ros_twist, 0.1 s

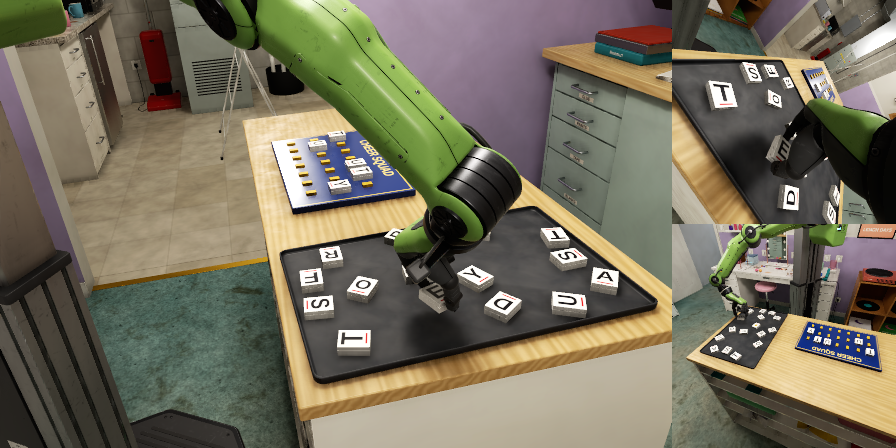R 27 -645 929, 24 -21 -95, 61 79 -2, 21, tips 15 21 124, 15 71 125, 7 43 66, -10 42 58. Base. Camera -536 -749 1344, 81 34 -48, 35 -93 -7

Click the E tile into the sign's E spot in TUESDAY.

twist: {linear: {x: 0.267, y: -0.100, z: 0.031}, angular: {x: -0.27, y: -0.05, z: -0.05}}
gripper: {position: 0.006}
thumb: {thumb_x: 0.000, thumb_y: 0.000, thumb_z: 0.000}
index: {index_x: 0.000, index_y: 0.000, index_z: 0.000}
middle: {middle_x: 0.000, middle_y: 0.000, middle_z: 0.000}
ring: {ring_x: 0.000, ring_y: 0.000, ring_z: 0.000}
cmd_vel: {linear: {x: 0.000, y: 0.000}, angular: {z: 0.00}}
